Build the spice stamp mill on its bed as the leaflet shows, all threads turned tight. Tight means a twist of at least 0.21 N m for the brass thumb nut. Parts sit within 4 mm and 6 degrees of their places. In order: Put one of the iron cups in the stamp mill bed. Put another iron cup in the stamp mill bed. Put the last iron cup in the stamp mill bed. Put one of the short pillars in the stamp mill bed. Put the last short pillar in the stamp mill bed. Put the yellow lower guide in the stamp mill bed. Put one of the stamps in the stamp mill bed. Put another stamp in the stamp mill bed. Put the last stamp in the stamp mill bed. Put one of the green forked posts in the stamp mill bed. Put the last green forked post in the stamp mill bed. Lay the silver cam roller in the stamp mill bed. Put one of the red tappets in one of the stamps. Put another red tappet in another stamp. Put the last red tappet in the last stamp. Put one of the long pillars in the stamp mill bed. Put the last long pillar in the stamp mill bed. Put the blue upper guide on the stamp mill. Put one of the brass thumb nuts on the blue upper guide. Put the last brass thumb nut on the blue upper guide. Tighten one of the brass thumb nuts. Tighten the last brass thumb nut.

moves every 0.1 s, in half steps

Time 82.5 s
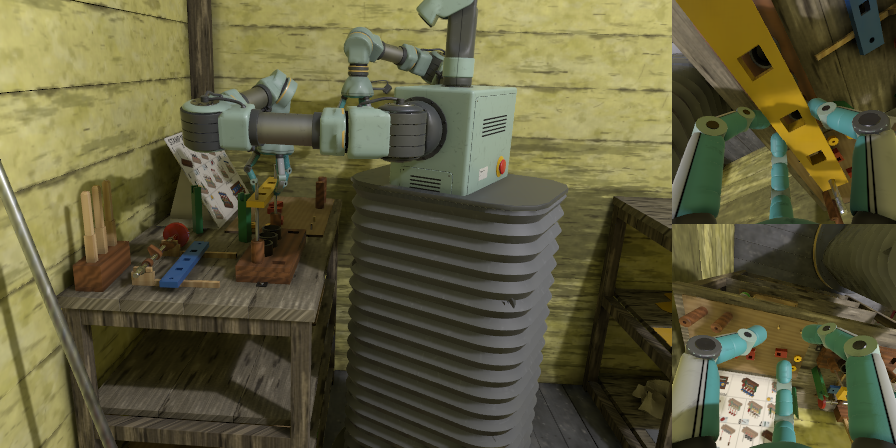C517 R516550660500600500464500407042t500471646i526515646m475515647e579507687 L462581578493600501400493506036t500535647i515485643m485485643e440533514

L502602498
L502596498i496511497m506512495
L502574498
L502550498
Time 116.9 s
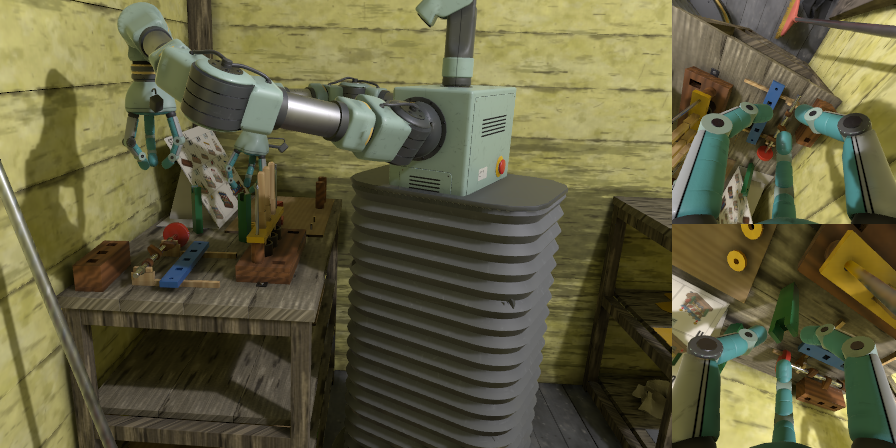C517 R440585613480598500495500400040t500472647i524514646m476514647e514528647 L414551511501600500442500419028t500522647i519489646m481489647e457516461

R502498502
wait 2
L505496503
L505494505
hold
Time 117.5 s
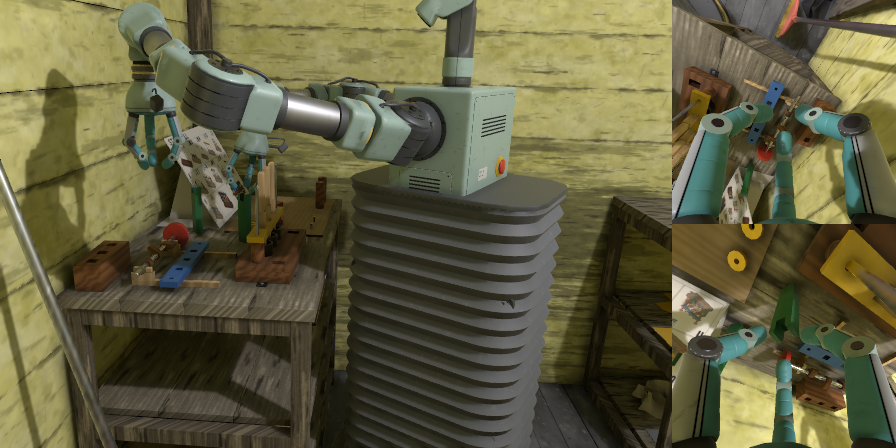C517 R440585613480598501495500400040t500472647i524514646m476514647e514528647 L414551511500600500442500419028t500522647i519489646m481489647e457516461

hold
L504496501
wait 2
R504516499
R506532501
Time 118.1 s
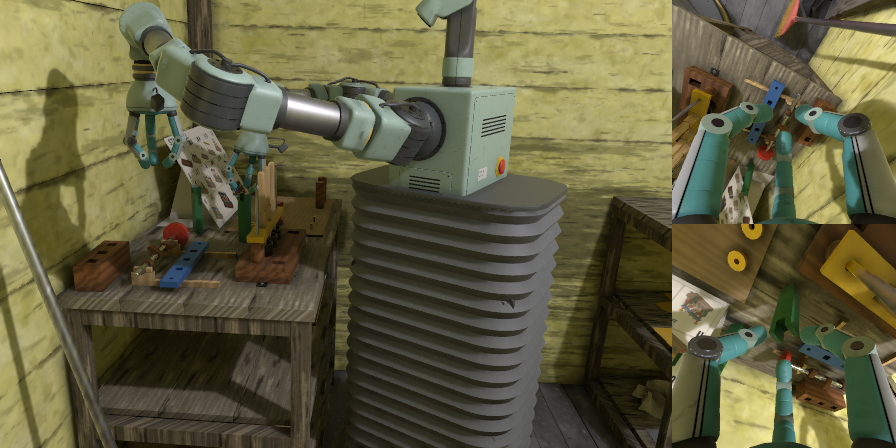C517 R440585613480598501495500400040t500472647i524514646m476514647e514528647 L414551512500600500442500419028t500522647i519489646m481489647e457515461

R506544501
R506540501
R504538499
R504534499t500505500i497498500m504498500
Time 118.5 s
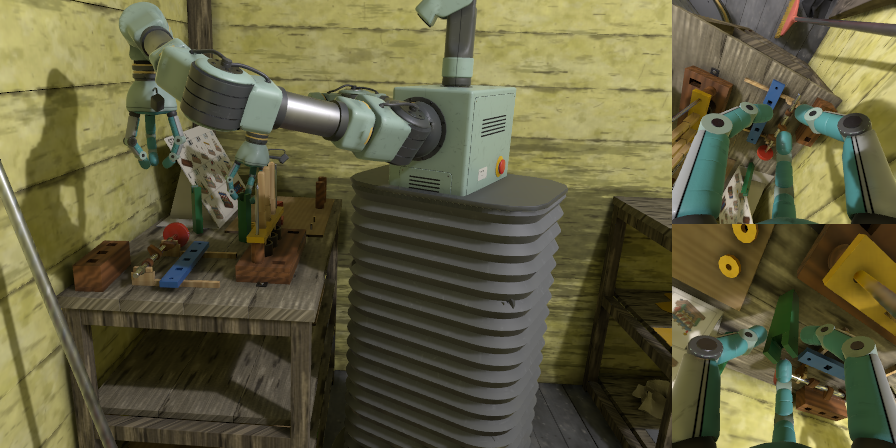C517 R440593613480598500495500400040t500472647i524514646m476514647e514533648 L414551512500600500442500419028t500522647i519489646m481489647e457515461

R502524500i496497500
R504514499t500505500m505497500
Rt500505500i496498500m505497500
Rt500505500i496498500m505497500
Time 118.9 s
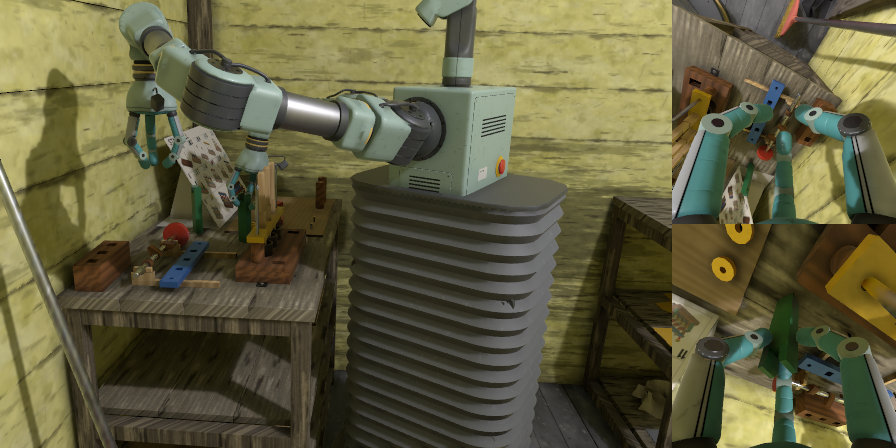C517 R440597613480598501495500400029t500478647i520511646m481511647e514536648 L414551512500600500442500419028t500522647i519489646m481489647e457515461

Rt500505500i496498500m505497500
Rt500505500i496498500m505497500
Rt500500499i496498500m500500499
Rt500504498i497498498m504497497
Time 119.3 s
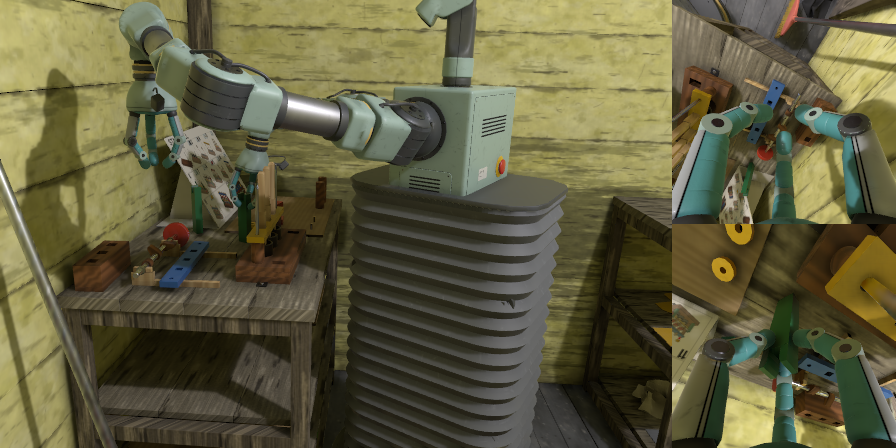C517 R440597613480598501495500400022t500481647i516509647m483510647e514536648 L414551512500600500442500419028t500522647i519489646m481489647e457515461

Rt500509496i491495495m511493494
Rt500513495i487492493m516490492
hold
Rt500510496i491495495m511491494
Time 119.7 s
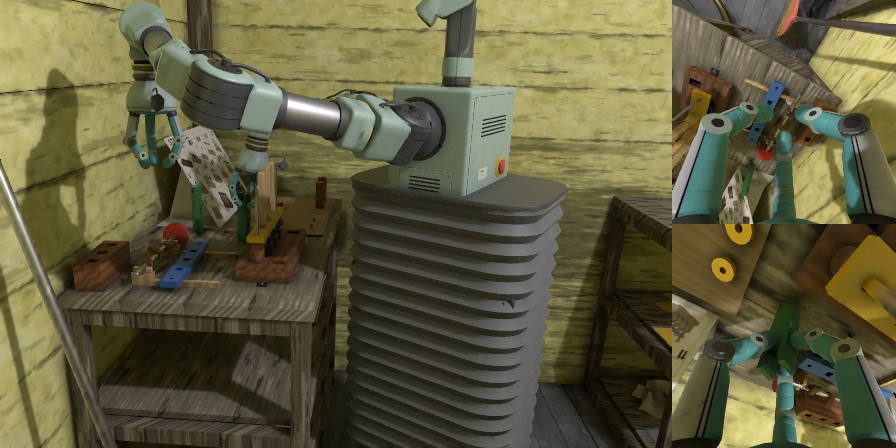C517 R440597613480598501495500400018t500483647i514508646m486510646e514536648 L414551512500600500442500419028t500522647i519489646m481489647e457515461

hold
R502490502
R502460502500498500500
R502422502500494500500
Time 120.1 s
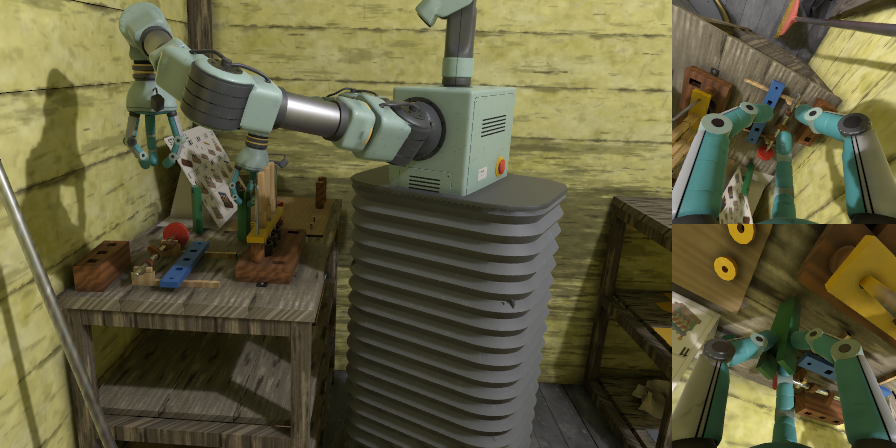C517 R440594613480598500496500400018t500482647i514508645m486510646e514535648 L414551512500600500442500419028t500522647i519489646m481489647e457515461

R504378499502492502500
R504352499502490500500t500511495i491495495m511490494
R504338499502488500500t500512494i489494494m512489493
R505338495502486498500t500513493i488493493m514488491
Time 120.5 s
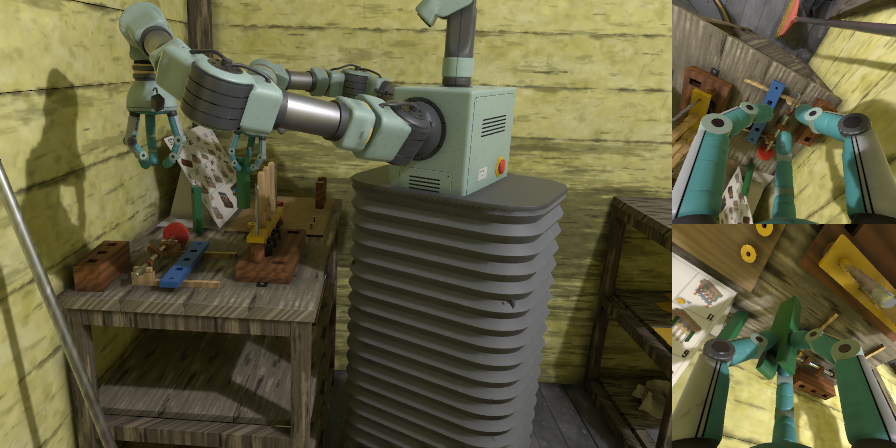C517 R440569613480598500502501400018t500483646i514508645m485510646e515519647 L414551512500600500442500419028t500522647i519489646m481489647e457515461

R511340482502486500500t500514493i487492493m515487491
R520346464502486500500
R533360435500488500500
R545382411500488500500e503430447
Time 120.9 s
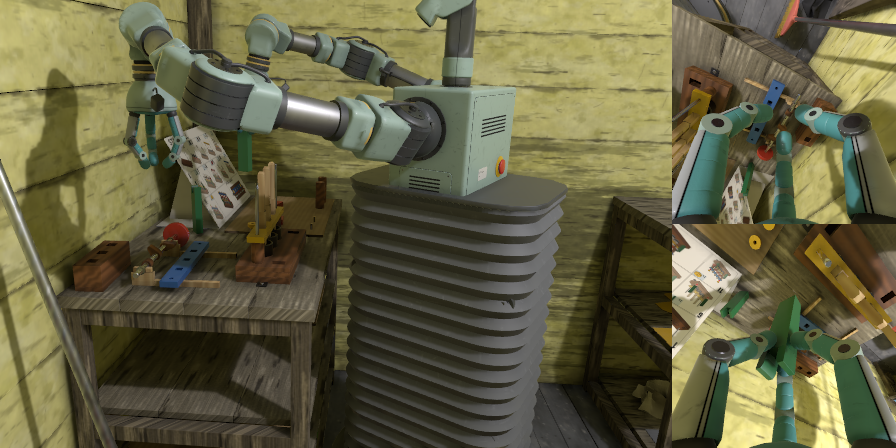C517 R444543606480598499510501401018t500483646i514508645m485509646e516501640 L414551512500600500442500419028t500522647i519489646m481489647e457515461

R557410384500488500500e499448447
R562436369502486500500
R567458360502486500500m514486491
R568470358502488500500
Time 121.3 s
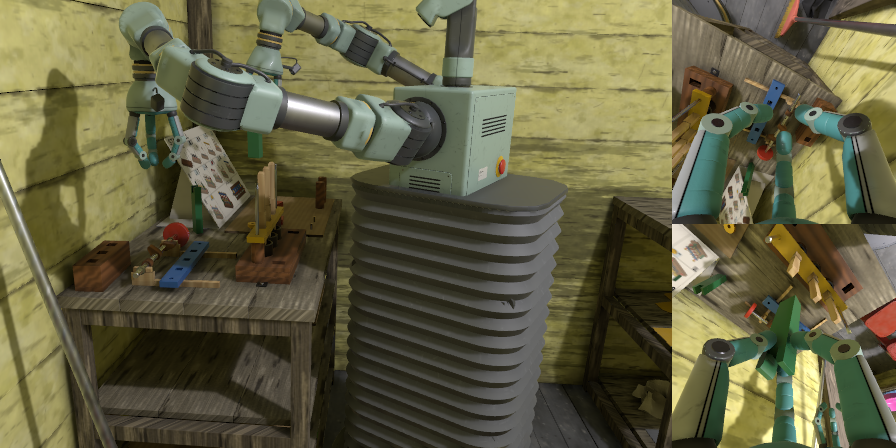C517 R454532583480598499518503402018t500483646i513508645m485509646e517493631 L414551512500600500442500419028t500522647i519489646m481489647e457515461

R570480356500488500500
R568492358500488500500
R565522364500486498500
R558556378500486498500
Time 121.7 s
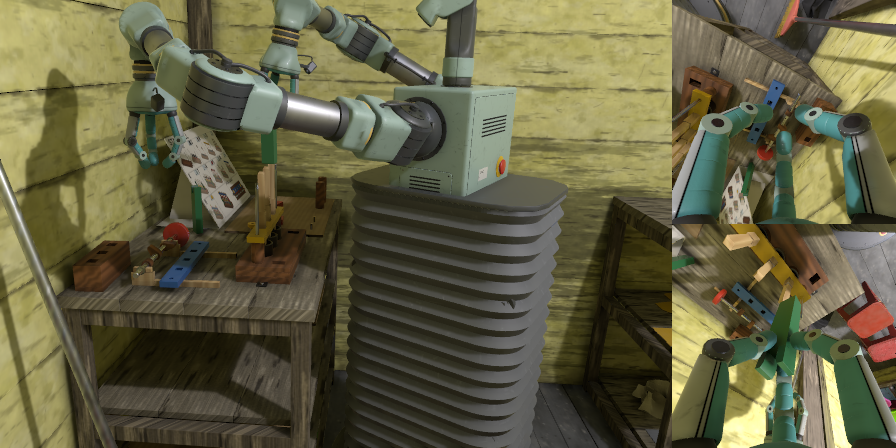C517 R465533559481598498526503403017t500483646i513508645m485509646e514490619 L414551512500600500442500419028t500522647i519489646m481489647e457515461

R544598407500486500500
R532628438500488500500
R519648470500488500500e457604499
R510654488500488500500i489493494m514486490
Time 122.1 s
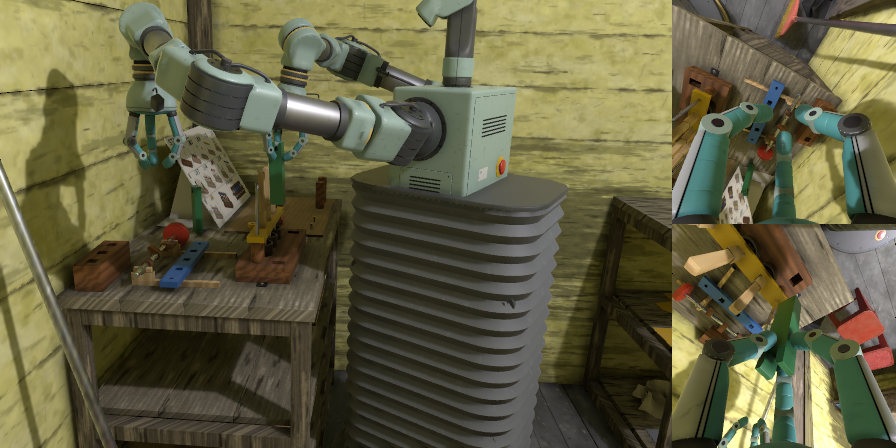C517 R470556548481598497533504406017t500483646i513508645m485509646e508502614 L414551512500600500442500419028t500522647i519489646m481489647e457515461

R506656499500486500500
R504648501500488500500
R504624501500490500500
R504594499500492500500
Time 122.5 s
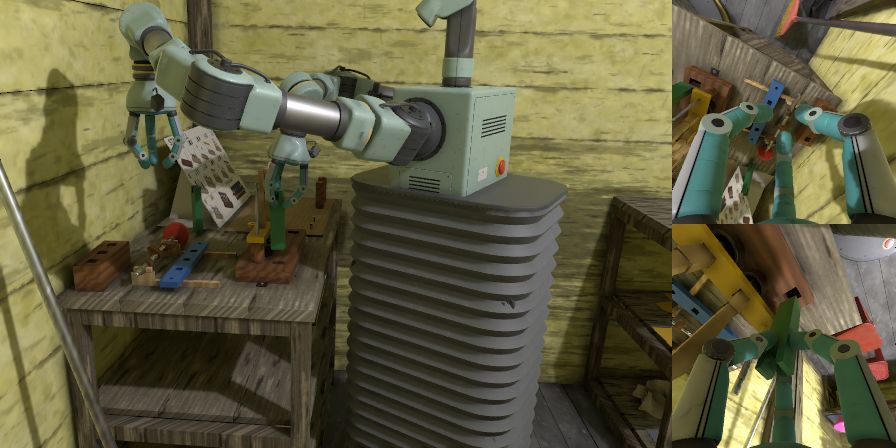C517 R470581548482598496539504408018t500483646i513508645m485509646e503520617 L414551512500600500442500419028t500522647i519489646m481489647e457515461

R504554499
hold
hold
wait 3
R503496504i490493494m514485490
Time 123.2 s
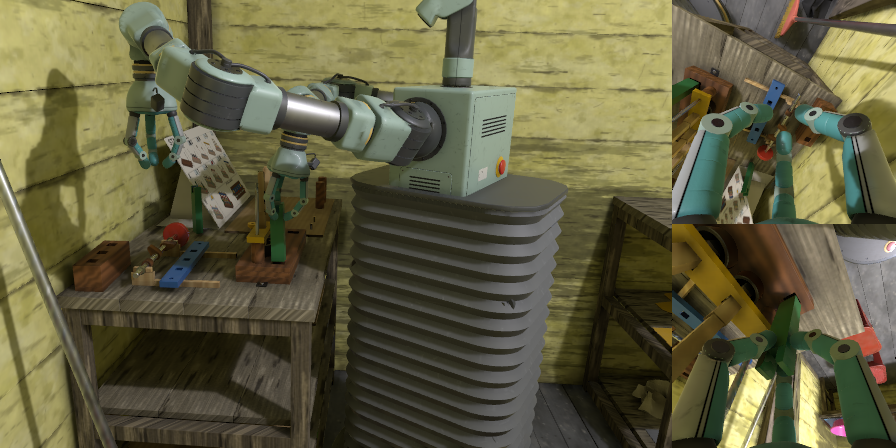C517 R470586547482598496541504409018t500483646i513508645m485509646e503525617 L414551512500600500442500419028t500522647i519489646m481489647e457515461

hold
hold
hold
hold
R504500501501498504500
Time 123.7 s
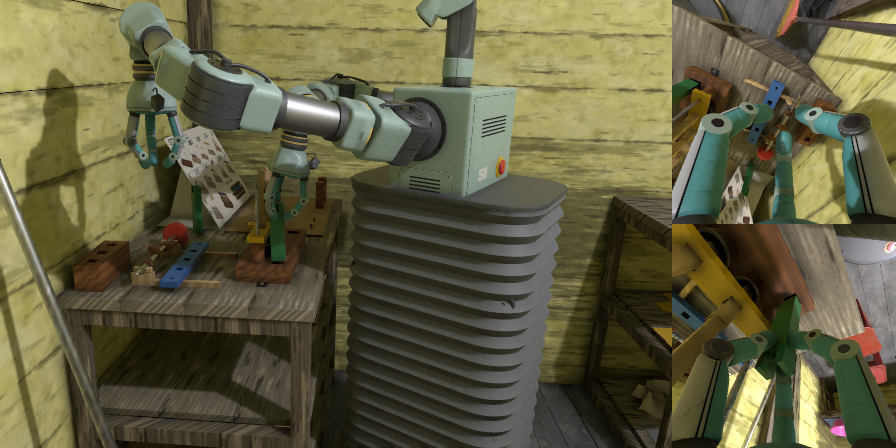C517 R470586548482598496541504409018t500482646i513508645m485509646e503524617 L414551512500600500442500419028t500522647i519489646m481489647e457515461

R508502501501494506500t499514493i491493495
R509506503
R506508501
R504510501
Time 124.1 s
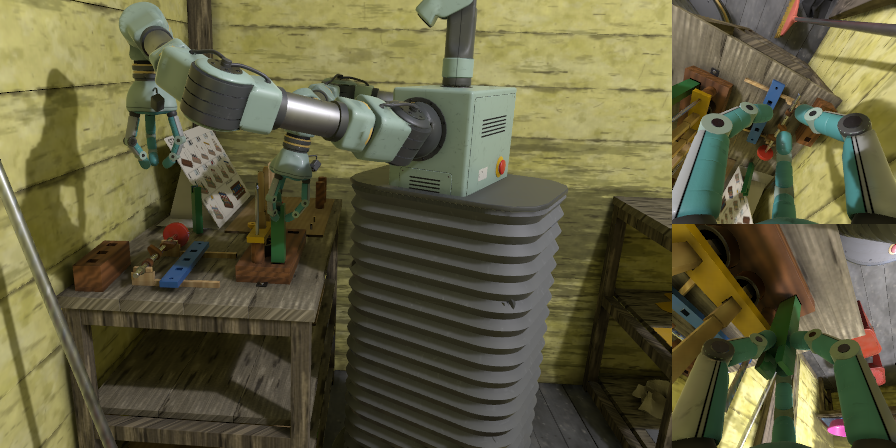C517 R471587548479598496543505410018t500482646i513508645m485508646e503525618 L414551512500600500442500419028t500522647i519489646m481489647e457515461

R502512500
R502512500
R502512500
R504510501
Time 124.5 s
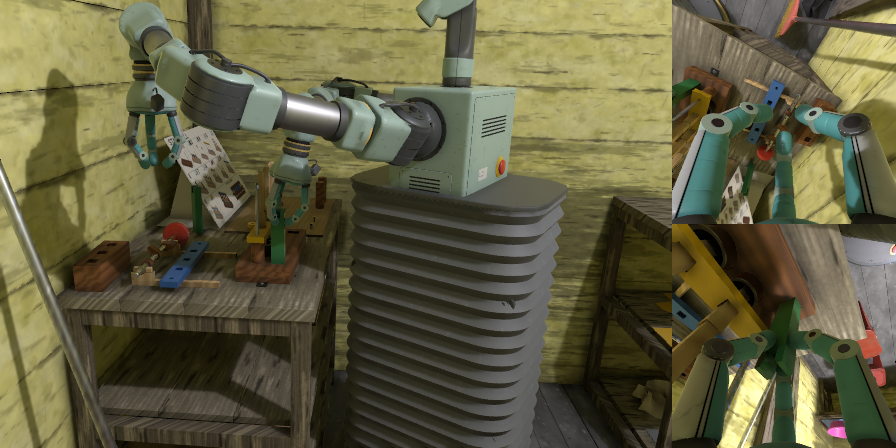C517 R471589548480598496543505410018t500482646i513507645m485508646e503527618 L414551512500600500442500419028t500522647i519489646m481489647e457515461

R504510501
R504512501t499514493i492494495
R502512500
R502512500
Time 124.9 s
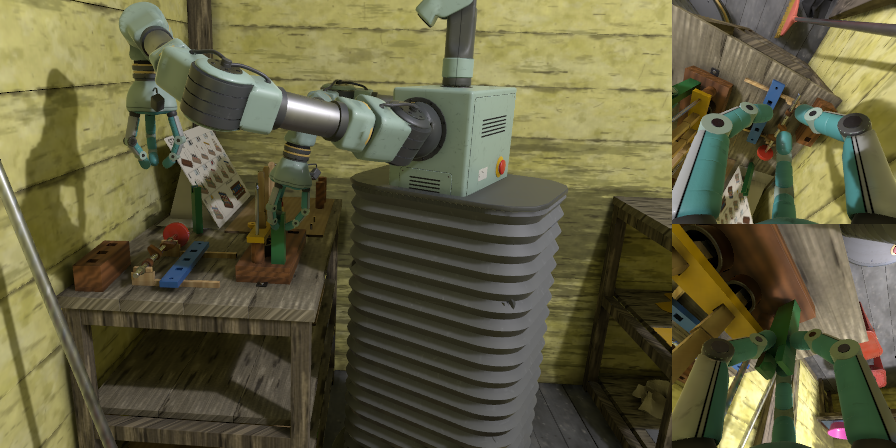C517 R471592548480598496543505410018t500482646i513507645m485508646e502528618 L414551512500600500442500419028t500522647i519489646m481489647e457515461

hold
R504502501
hold
hold
Rt499515493i492494496
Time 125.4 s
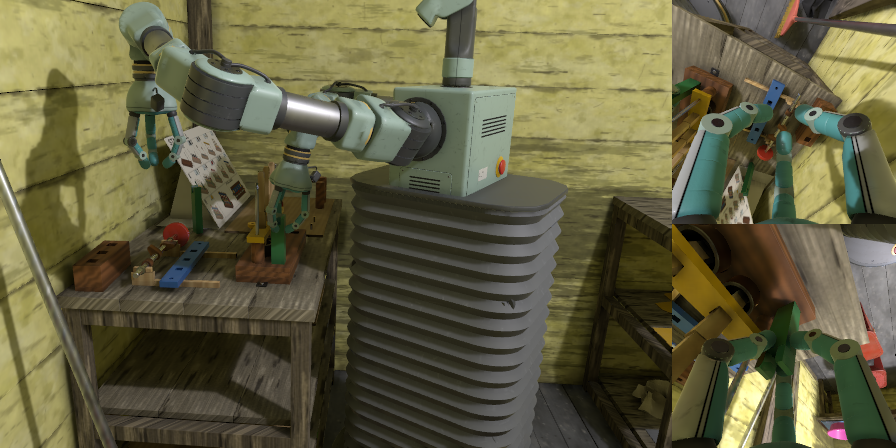C517 R471593548480598496543505410018t500482646i513507645m485508646e502529618 L414551512500600500442500419028t500522647i519489646m481489647e457515461

Rt499513494i493495497m514489492 Lt500502500i501499500m499499500
Rt500506498i497498499m506494497 L501502526502506502500t500506500i505497500m495497500
Rt500499500i500500499m499500500 L499508563503514504500t500506500
R502496502t500498500i501501500m498500500 L495516607505522507500
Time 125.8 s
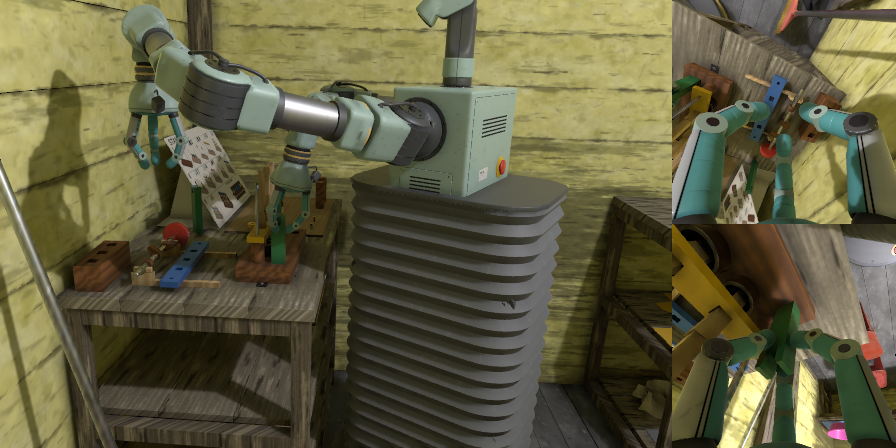C517 R471593548480598496543505410021t500481647i514508645m484510647e502529618 L413552518499600501438500422037t500527647i523487646m477487647e455516463

Rt500497500i502501500m497501500 L492522638506528509500
R503472504t500497500i504502500m497501500 L491526654506532509500
R505436505t500493499i508504500m493504499 L490526660506534509500
R518398519502498498500t500494500i507504501m494504500 L490526658506534511500
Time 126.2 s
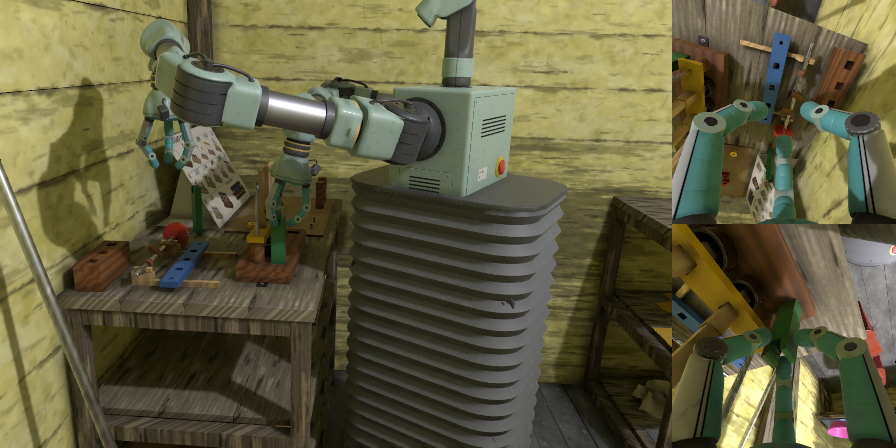C517 R471587549480598496543505410032t500475646i520511645m479512646e503527618 L411557544495600504424499435039t500528647i524486646m476486647e447516479

R531376539503498495500i506504501 L491526658506532511500
R552380566503498493500 L491526658504532511500
R566392588501500494500 L492526660504532511500
R580416606501500492500 L490528660504534513500
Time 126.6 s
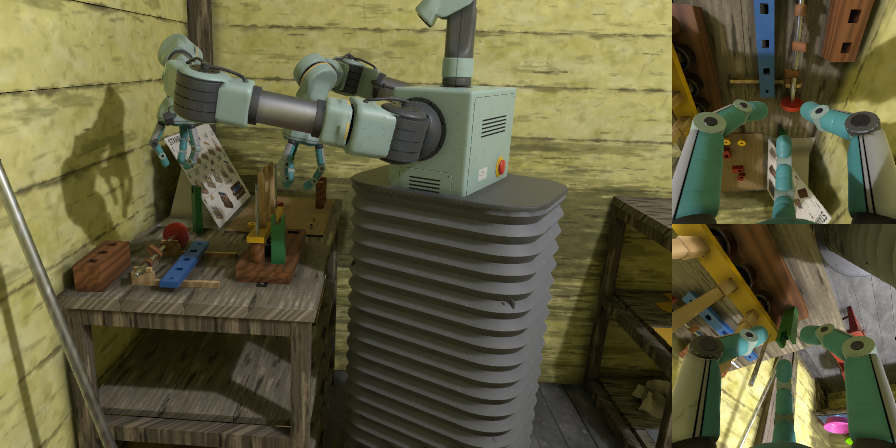C517 R480567560483598497544505410039t500473647i524514646m476514647e508512627 L408562572490599508413495451039t500528647i524486646m476486647e442518501

R587432614501500492500e556468610 L490528660504534513500
R590446620503498491500 L490526658502534514500
R593452622503498491500 L489526656502532514500
R593454622503498491500 L489528656503532516500
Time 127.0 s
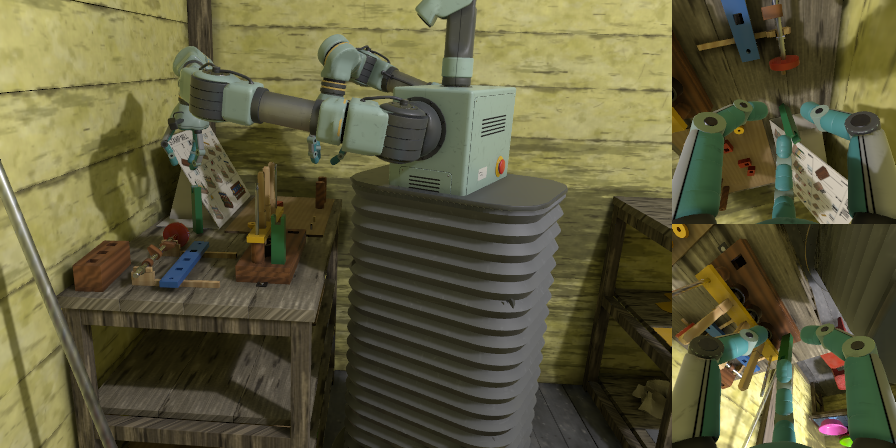C517 R495558581487599497545503411039t500473647i524514646m476514647e519506647 L406567600484598512406489469039t500528647i524486646m476486647e442520526

R593454622503500491500 L489532654503532516500
R587456614503500491500 L491540642500530514500
R582460607 L493548623500528514500
R579460602501498494500 L495558598500524512500
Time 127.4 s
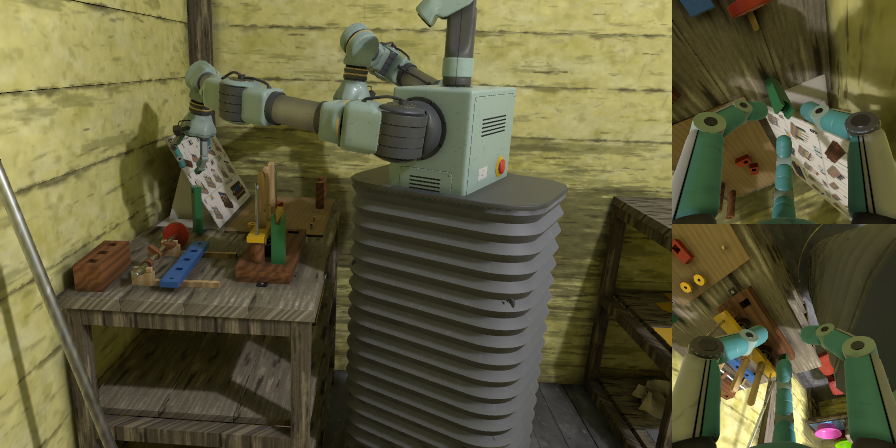C517 R510550602491600498545502411039t500473647i524514646m476514647e536502665 L404575625480597516403482487039t500528647i524486646m476486647e450524552

R582458607503498493500 L495564566502520512500
R585456613503498491500 L498562533501514508500
R590454618503500491500 L499540508
R590454616503500491500
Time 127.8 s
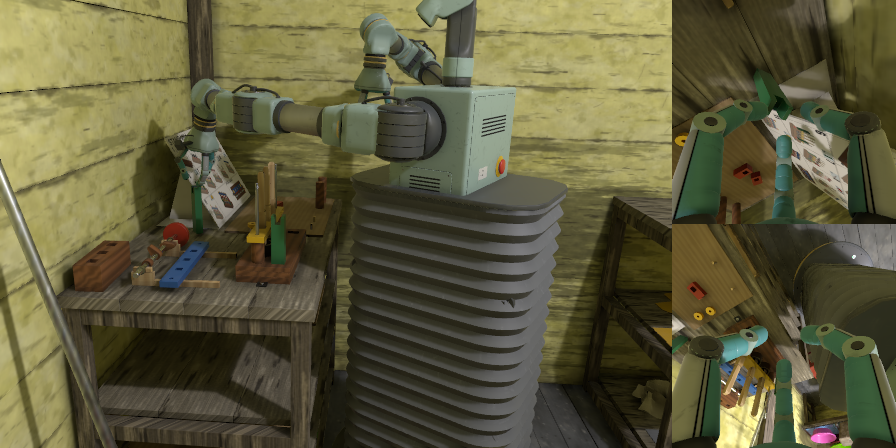C517 R524543622495600499546501411039t500473647i524514646m476514647e559500679 L403585632477596518403478494039t500528647i524486646m476486647e455531562

R590454616503500491500
R582458607503498493500
R569464589501498494500
R550474564
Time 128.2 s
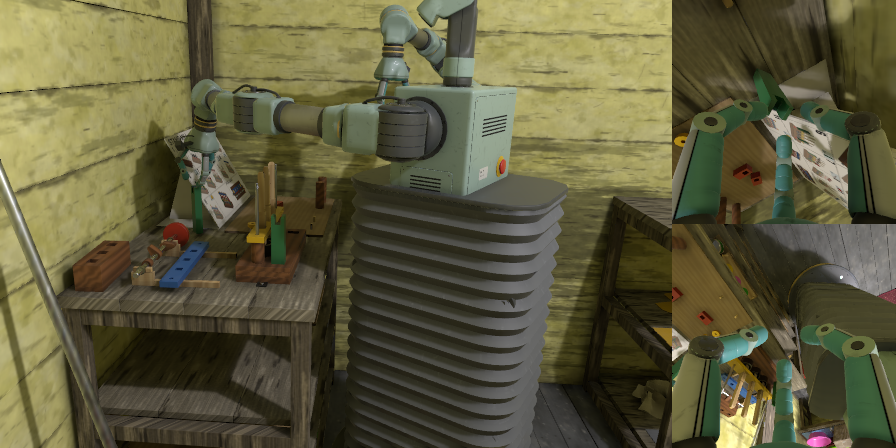C517 R538536640499600499547500412039t500473647i524514646m476514647e586500685 L403585632477596518403477494039t500528647i524486646m476486647e455531562

R526484534
hold
hold
hold
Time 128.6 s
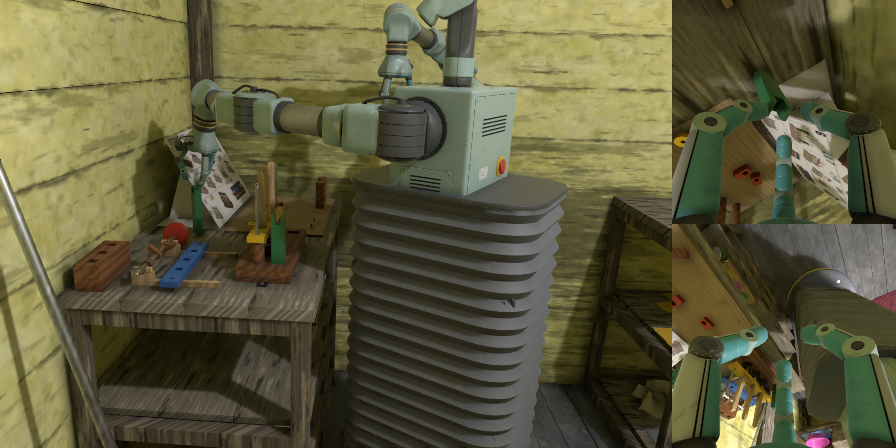C517 R540535644500600499547500412039t500473647i524514646m476514647e592500685 L403585632477596518403478494039t500528647i524486646m476486647e455531562

hold
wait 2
L503498491
R499498492 L502498489
hold
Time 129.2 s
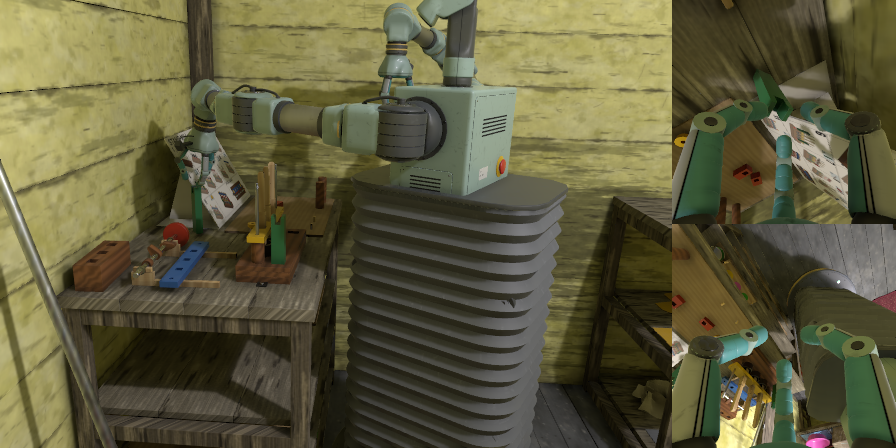C517 R540535644500600499547500412039t500473647i524514646m476514647e592500685 L403585632477596518403477494039t500528647i524486646m476486647e455531561

hold
R501498496
hold
hold
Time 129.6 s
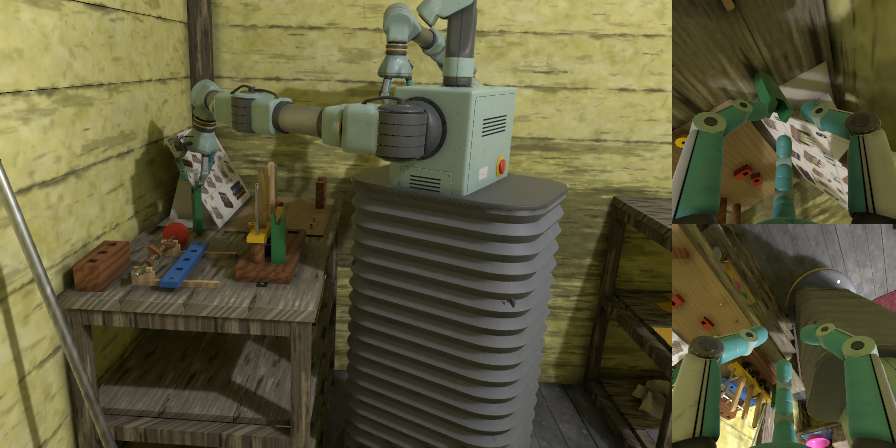C517 R540535643500600500547500412039t500473647i524514646m476514647e591500685 L403585632477596518403477494039t500528647i524486646m476486647e455531561

L505516495
L505534493500500502500
L505544493
L503540493
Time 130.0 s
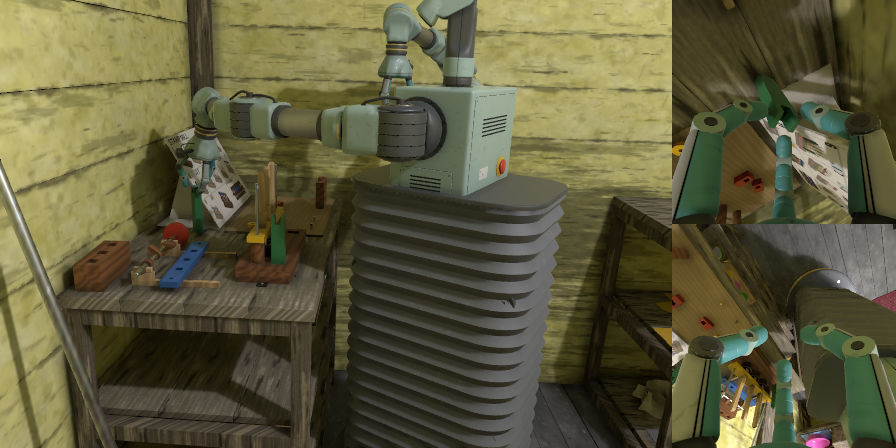C517 R540535643500600500547500412039t500473647i524514646m476514647e591500685 L403591631476595518403477494039t500528647i524486646m476486647e454534560

L503536495
L503534495t500496500i497502500m505503500
L503524495t500495500i496502500
L503514495t500495500i496502500m505503499
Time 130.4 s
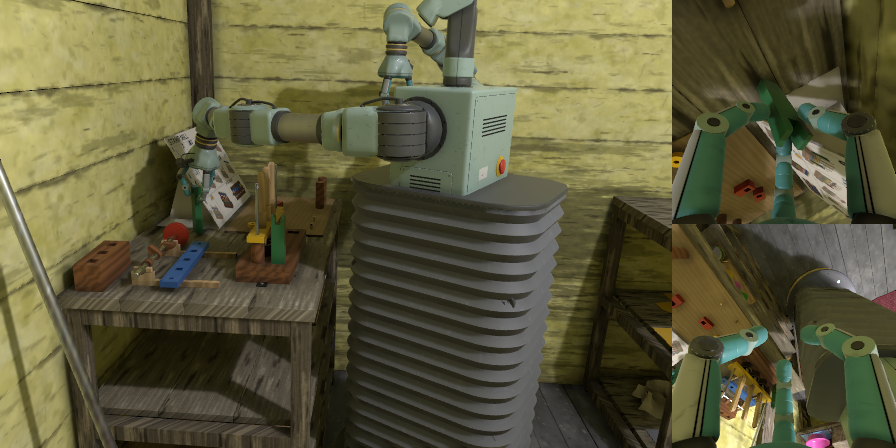C517 R540536643500600499547500412039t500473647i524514646m476514647e591500685 L403597631476595518403477494032t500524647i521488647m480489647e454538560

Lt500495500i496502500m506503499
Lt500495500i496502500m505503500
Lt500495500i496502500m504502500
Lt500500499i496503500m499500500
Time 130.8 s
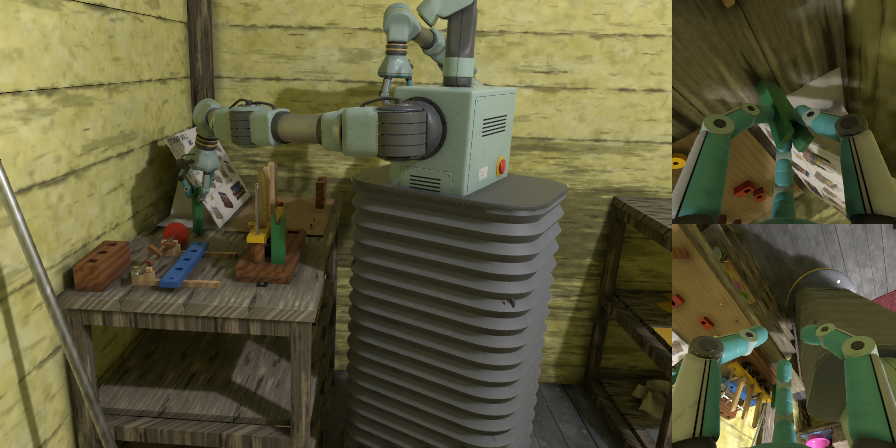C517 R540535643500600500547500412039t500473647i524514646m476514647e591500685 L403597631476595518403477494023t500520647i517490647m484490647e454538559

Lt500501500i498501500
Lt500494497i494503497m508505496
Lt500489496i489506494m514508494
Lt500489496m513508494
